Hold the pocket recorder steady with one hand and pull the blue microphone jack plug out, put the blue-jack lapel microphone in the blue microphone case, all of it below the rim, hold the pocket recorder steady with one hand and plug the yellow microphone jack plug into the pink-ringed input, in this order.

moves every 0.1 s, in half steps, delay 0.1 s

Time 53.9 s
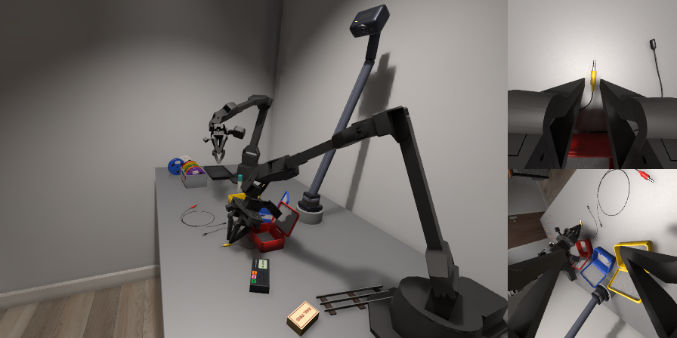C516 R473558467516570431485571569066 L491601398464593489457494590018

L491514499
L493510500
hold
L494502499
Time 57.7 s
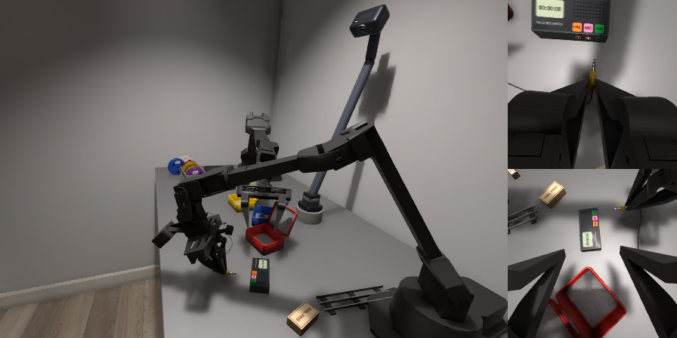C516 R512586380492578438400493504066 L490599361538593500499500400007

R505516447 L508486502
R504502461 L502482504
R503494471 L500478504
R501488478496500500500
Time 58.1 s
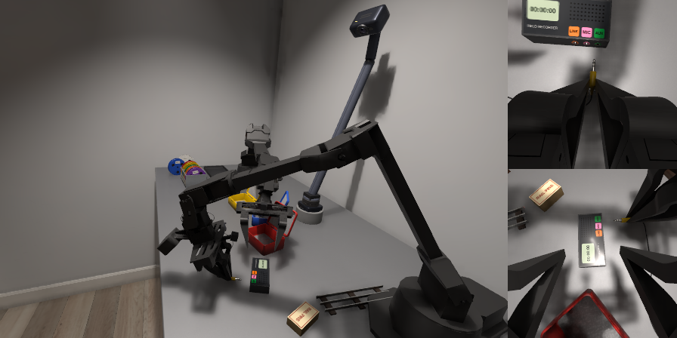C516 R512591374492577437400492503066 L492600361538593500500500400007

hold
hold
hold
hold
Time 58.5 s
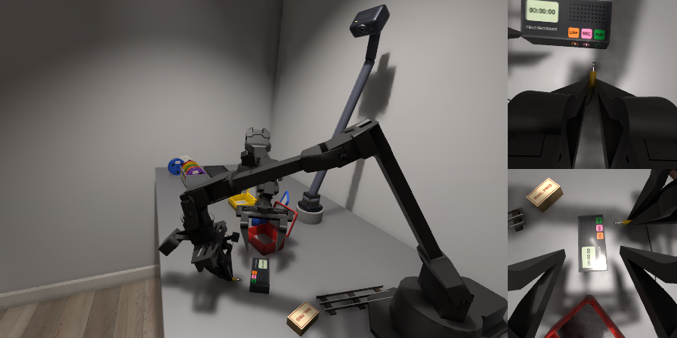C516 R512593372491577437400492503066 L493601361538593500500500400007

hold
R505486491497500501500
R509498492500500500500
R510510490502498501500
R511514493502498501500
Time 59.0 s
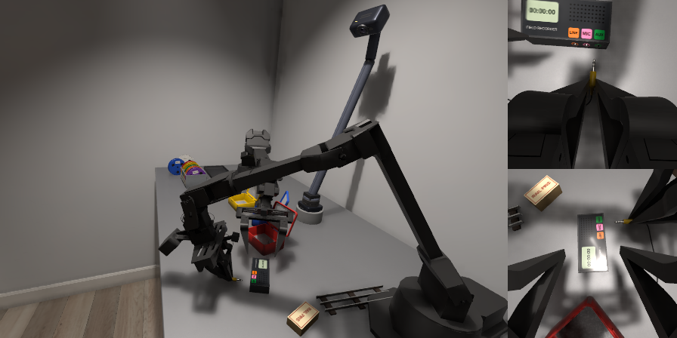C516 R513595372491579439400491503066 L493600361538593500499500400007

R509514492
R505514491497500501500
R502508492
R502498492
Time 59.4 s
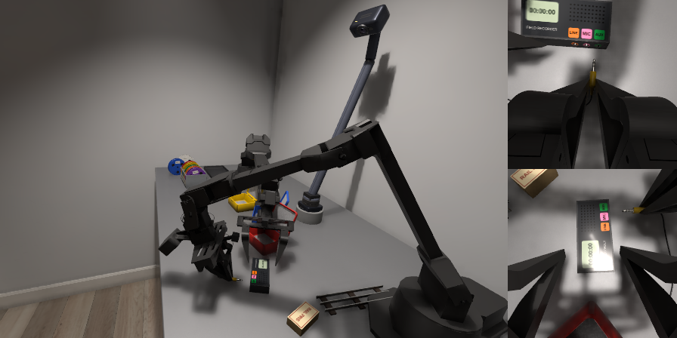C516 R513601372491580441400490502066 L493600361538593500499500400007

L493474508503498511500
R503488495496500500460 L493476512
R503484495496500500460 L494478515504496514500
R503484495496500500460 L494478518504496514500
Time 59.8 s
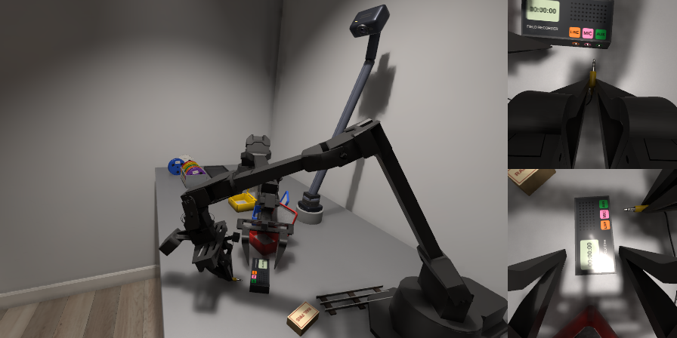C516 R513602371491579440400490503055 L493601361536593501501501400007

R503484495497500501460 L495478516
R505486496497500501460 L496476514
R503504502500500500490 L498476511
R504524509504500500490 L500474507
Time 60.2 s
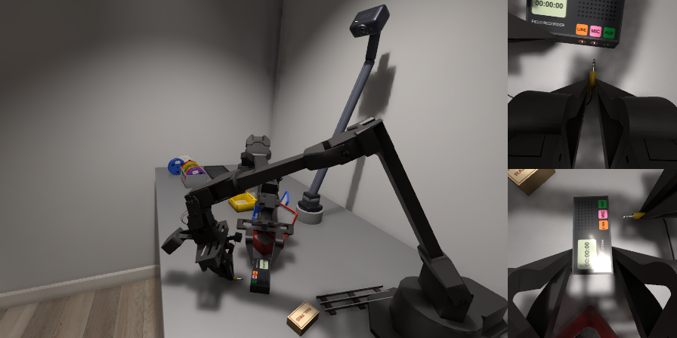C516 R513602371490579440401490503044 L493602363535594502502501400007

R503546515509500501490 L500474504
R504562521513500501500 L498472503
R503566523
R503568523
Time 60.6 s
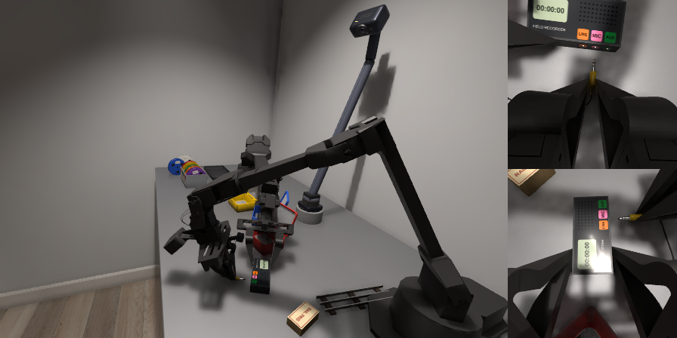C516 R513602371490579440401490503043 L495602363535594502502501400007

hold
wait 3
L496480502500502504500
L499486502500506500500
L502488501499506497500
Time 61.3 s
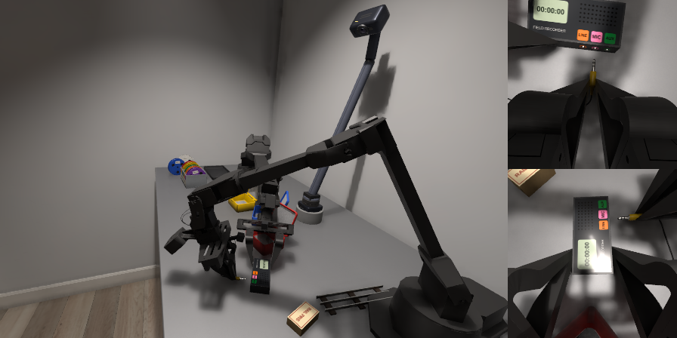C516 R513602371490579439401490503043 L495601363535594501501501400007

L502488501499508497500
L504492500499506497500
L507494500499506497500
L503488502501504503500
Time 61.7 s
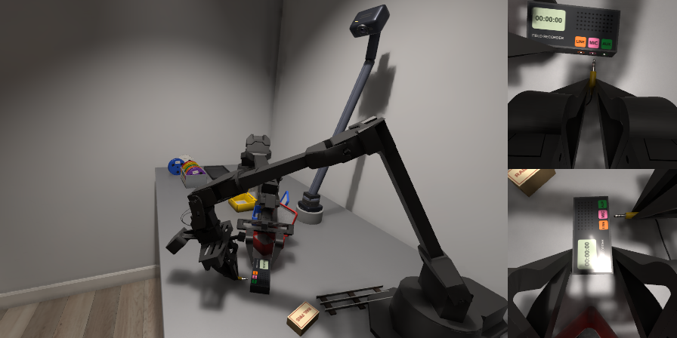C516 R513602371490579439401490503043 L496601363537593500498500400007

L499482502501502505500
L496478502502500508500
hold
hold
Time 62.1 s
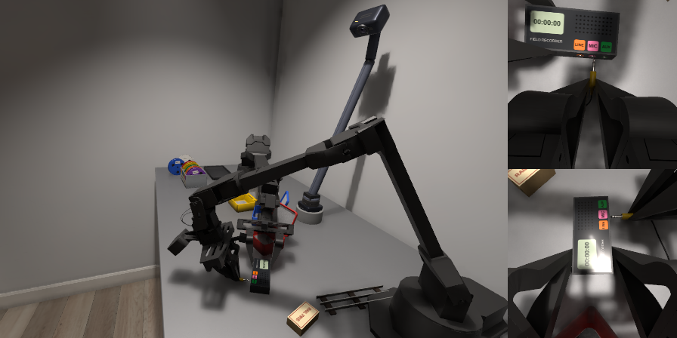C516 R513602371490579439401490503043 L497602362538593499497500400007

hold
L493474508502498508500
L494476510502496508500
L496476511
L497476510
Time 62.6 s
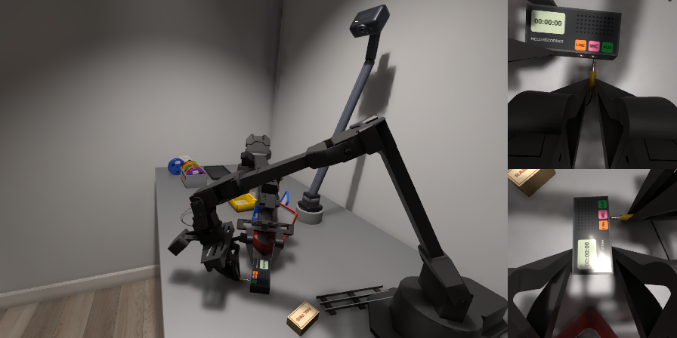C516 R513602371490579439401490503043 L497602363538593500499500400007

hold
L497474505
L500474504
L500474504
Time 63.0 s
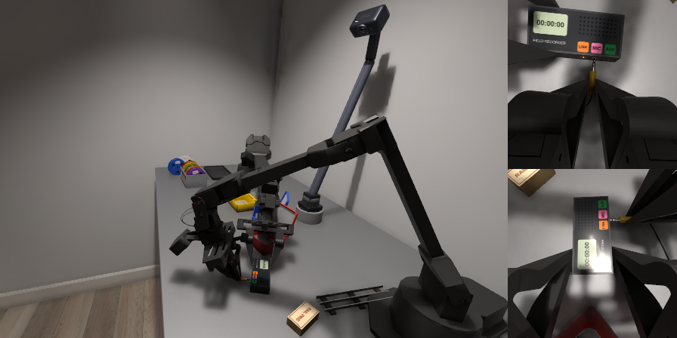C516 R513602371490579439401490503043 L498602363537593500499500400007

hold
L499476506503498506500
hold
hold
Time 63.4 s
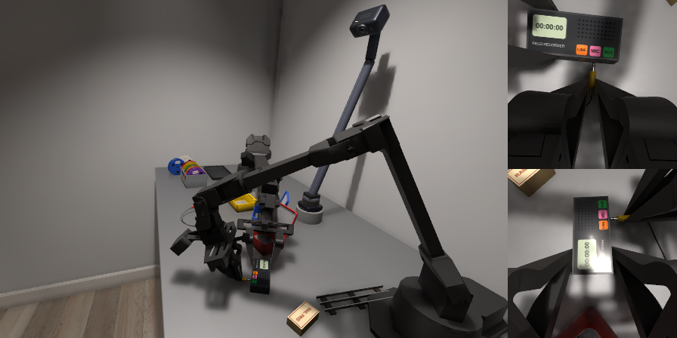C516 R513602371490579439401490503043 L498602363537593500499500400007

L496476507504500505500
R500568523 L498476508502500504500
R487568523515502502500 L502476508
R465568521515506502500 L507476508
R421570521515514502500 L516478509502500501500
R377572522515522502500 L523480508501500498500
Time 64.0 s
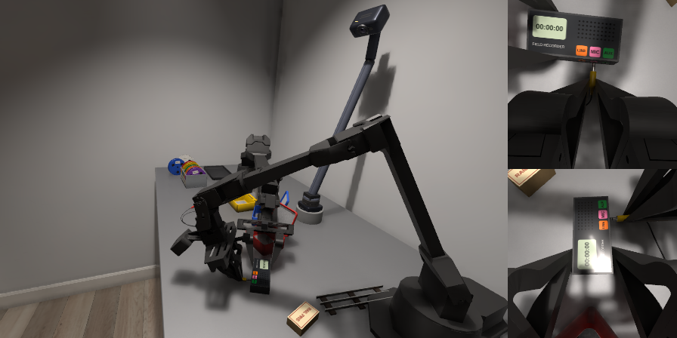C516 R513602371490579439401490503043 L499602363537593500500501400007

R355574523517528503500 L529484510
R341574524517530503500 L532486512500500496500
R337574526 L534488513
R335574525517532503500 L536490514501502491500
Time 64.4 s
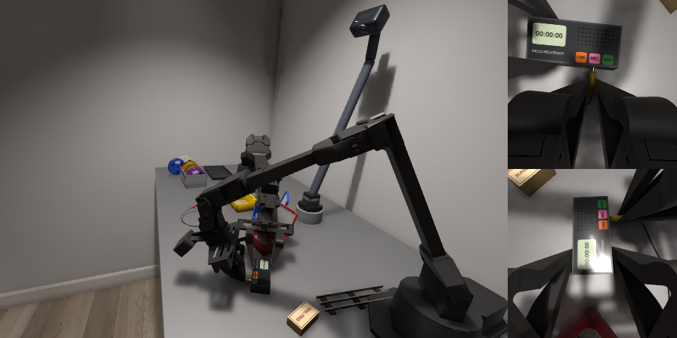C516 R513602371490579439401490503044 L501602362538593501501500400007

L531492513
L531492513501502491500
hold
hold
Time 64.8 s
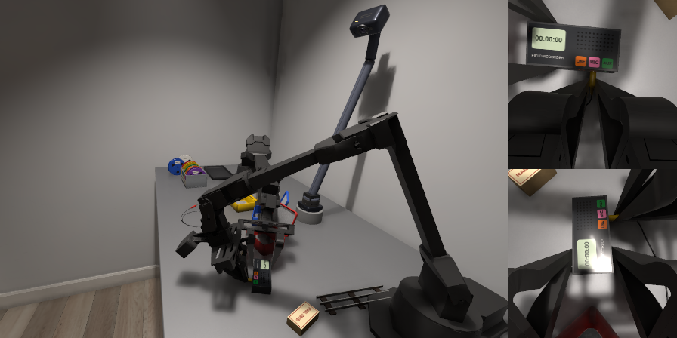C516 R514602371490579439401490503043 L502602362538592501501500400007

R373546517511524502500 L517488510501502494500
R413518507506516501500 L509486505502500497500
R454486499500508500500 L501484503504500498500
R489460491494502499513 L496482500503500499514
R496454491494502499500 L493482500
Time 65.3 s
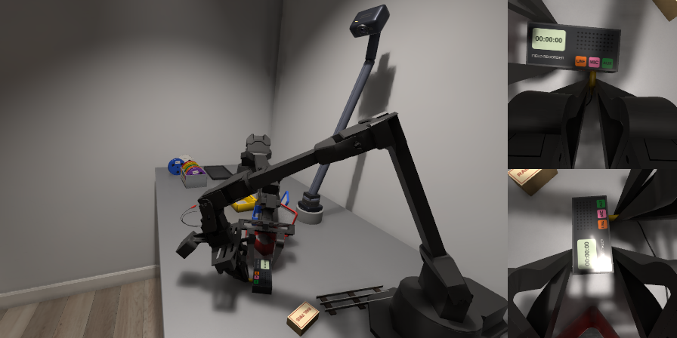C516 R514602371491579439401490502043 L502602362539592501502501400007

hold
L488488500502500504500
R506458490 L491488499502500504504
L491490499
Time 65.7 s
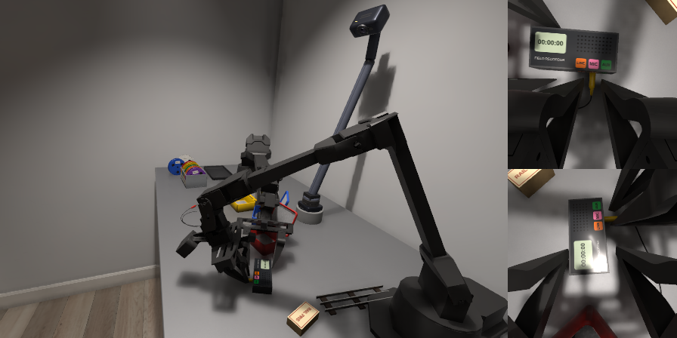C516 R513601371490579439401490503056 L503601362540592501501501400024

R505456491 L491486499
R504436498 L487466495
R501404505491500499500 L484442488501500505500
R496354519487504499500 L483410474503500515500
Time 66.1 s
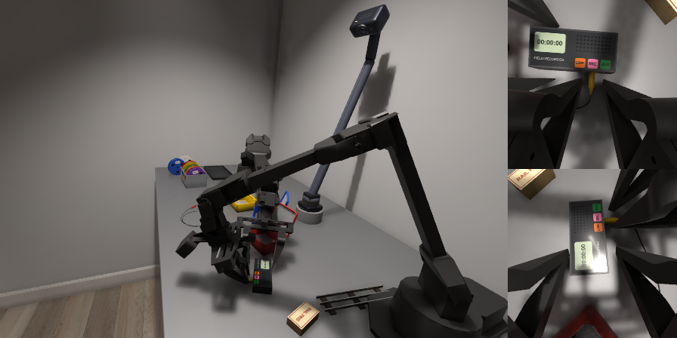C516 R513601371490579440401490503056 L502601362540591502501501400025

R489302528480512498504 L484382459503500527509
R472290549470522496500 L496368442505500544500
R459310571464528495504 L516374428505500551515
R447346587460526493500 L528384419505500556500
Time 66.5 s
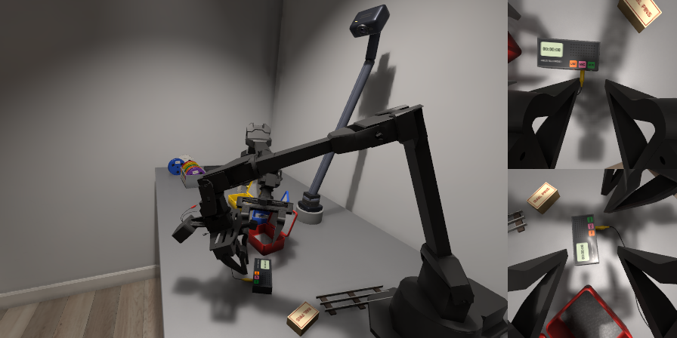C516 R510582378485576437401492513064 L502586355530595503501503400038

R443374592464520495500 L532390417504498558506
R446400582470514496500 L531400421503498555500
R452416567477508496500 L530412427502498549503
R469432542 L525428441502500540500
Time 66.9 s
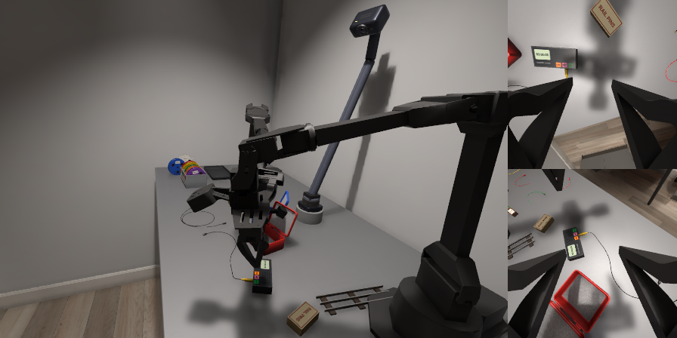C516 R502569392479567428403498526064 L506571342502600505500505400050

R485444522487500499500 L521444452502500533500
L512460470
hold
hold
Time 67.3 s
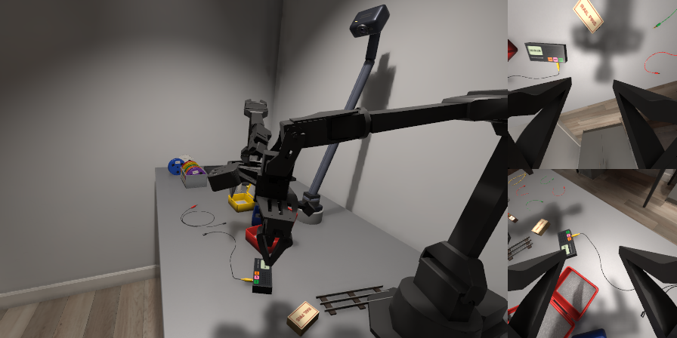C516 R499567396479565427404499527064 L510564335487599506499506400050

L500486500500500507500
hold
hold
hold
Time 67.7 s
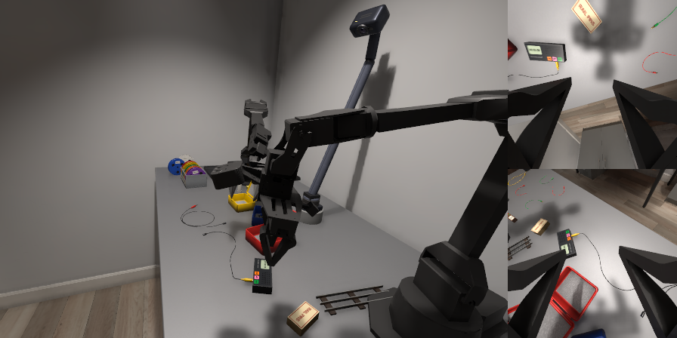C516 R499567396479565427404499527064 L510564335487599506499506400050

hold
hold
hold
hold
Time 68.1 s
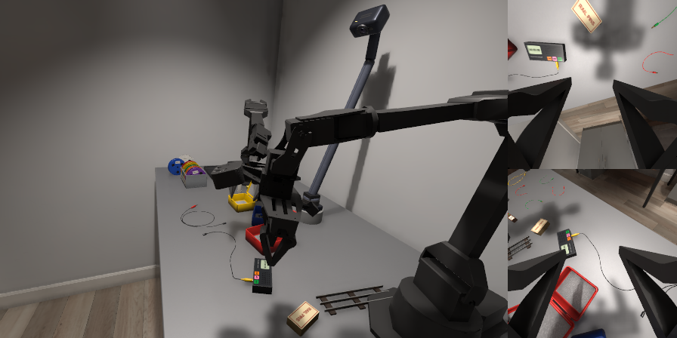C516 R499567396479565427404499527064 L510564335487599506499506400050

hold
hold
hold
hold
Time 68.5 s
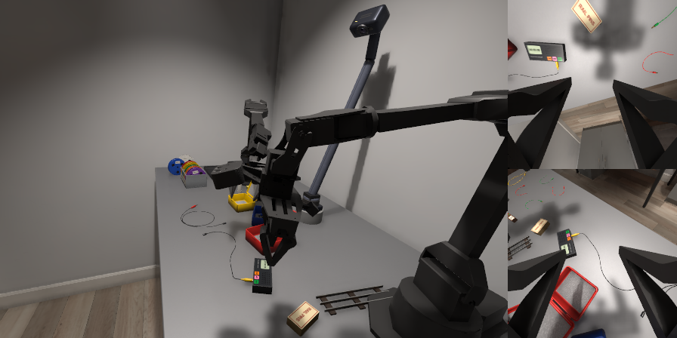C516 R499567396479565427404499527064 L510564335487599506499506400050

done
